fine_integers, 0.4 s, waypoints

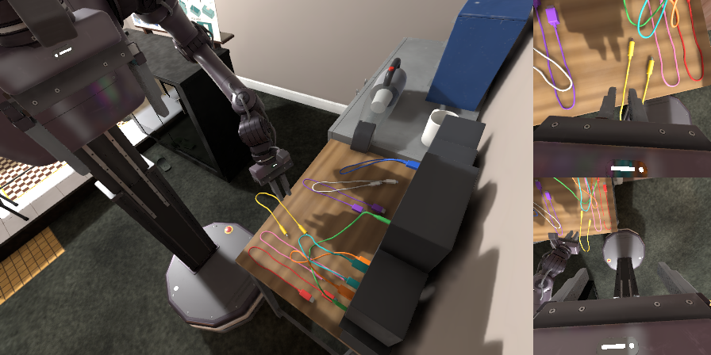R 308 -5 495, 0 0 -100, 0 -100 0, 110. L 328 244 70, 42 -12 -90, -27 -96 0, 19. Base. Camera 627 -61 676, -49 41 -77, 77 61 -16
30844,-464,49493,31395,-1,-33,11000,32751,24365,6968,29724,-4091,6800,1871,0,0,0

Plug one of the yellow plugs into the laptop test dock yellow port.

30809,-447,49504,31398,-2,-21,11000,33760,23791,6224,29466,-4176,7411,0,-8,-3,0
